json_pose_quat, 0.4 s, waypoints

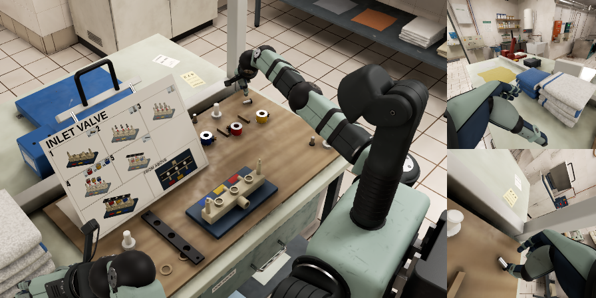R 673 -489 78, -11 -14 -98, 81 -58 -1, 16, tips 13 19 104, 13 60 105, 5 37 63, -8 34 56. L 480 441 275, 63 -31 -71, -44 -90 0, 81, tips 13 10 103, 18 -89 104, 3 -90 105, -11 -90 102. Camera -71 648 1060, 43 -59 -68, -81 -59 0
{"right": {"position": [0.673, -0.489, 0.078], "rotation": [0.038, 0.886, 0.454, -0.082], "gripper": 0.016, "thumb": [0.013, 0.019, 0.104], "index": [0.013, 0.060, 0.105], "middle": [0.005, 0.037, 0.063], "ring": [-0.008, 0.034, 0.056]}, "left": {"position": [0.480, 0.441, 0.275], "rotation": [0.088, 0.902, -0.208, 0.368], "gripper": 0.081, "thumb": [0.013, 0.010, 0.103], "index": [0.018, -0.089, 0.104], "middle": [0.003, -0.090, 0.105], "ring": [-0.011, -0.090, 0.102]}}

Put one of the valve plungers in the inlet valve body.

{"right": {"position": [0.671, -0.496, 0.069], "rotation": [0.073, 0.885, 0.434, -0.154], "index": [0.012, 0.059, 0.105]}}
